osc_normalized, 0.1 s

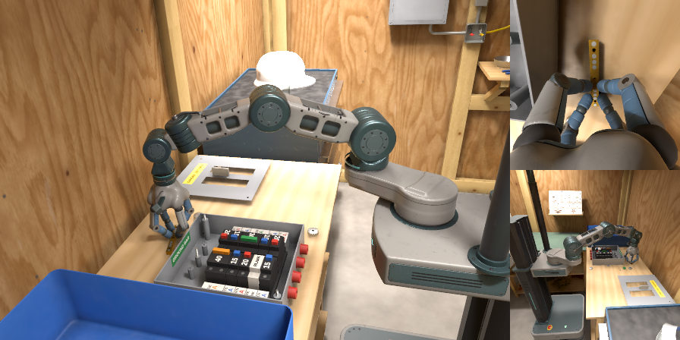R 707 87 20, 0 0 -100, 84 -54 0, 18, tips 0 -19 155, 18 0 156, 0 19 156, -18 0 155. Base. Camera 199 931 704, 26 -84 -47, -96 -26 -6

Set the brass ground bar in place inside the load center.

[-0.006, 0.000, 0.078, -0.002, 0.000, -0.014, 0.95, 0.000, 0.000, 0.000, 0.000, 0.000, 0.000, 0.000, 0.000, 0.000, 0.000, 0.000, 0.000, 0.000, 0.000, 0.000]
